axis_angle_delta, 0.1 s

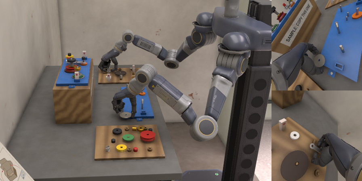R 574 -396 0, 0 0 -100, 100 0 0, 16, tips 18 25 106, 17 68 108, 6 44 75, -10 40 66, -21 39 60. L 507 155 19, 0 0 -100, -74 67 0, 63, tips 15 -7 124, 24 -86 125, 6 -86 125, -10 -40 67, -22 -39 60. Base. Camera 588 1461 693, -9 -91 -40, -100 9 2

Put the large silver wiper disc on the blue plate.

right position: 0.0 0.0 0.0; thumb: -0.1 0.0 0.0; index: 0.0 0.0 -0.1; middle: 0.0 0.0 -0.1; ring: -0.1 0.0 0.0; little: 0.0 0.0 -0.1
left position: 0.0 0.0 -1.0; rotation: 0.12 -0.41 0.91 0.2; gripper: 6.3; thumb: 0.0 0.1 0.0; index: 0.0 0.0 0.0; middle: 0.0 0.0 0.0; ring: 0.0 0.0 0.0; little: 0.0 0.0 0.0
base: 0.0 0.0 0.0
